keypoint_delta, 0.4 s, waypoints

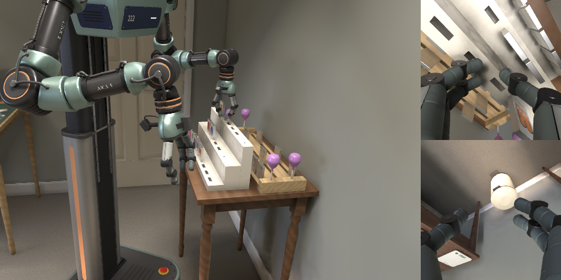R -50 365 712, 19 98 -7, 32 0 95, 56, tips 0 -37 145, 12 36 146, -12 36 146. L 84 418 1365, 2 100 1, -86 1 50, 20, tips 0 19 146, 12 -18 147, -12 -18 147. Base. Camera 630, 2 37 93, 100 -6 0

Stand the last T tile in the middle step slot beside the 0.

R500500500498500495501500504t500500500i500500500m500500500 L553505506510500520467501475t500500500i500500500m500500500 B500500500
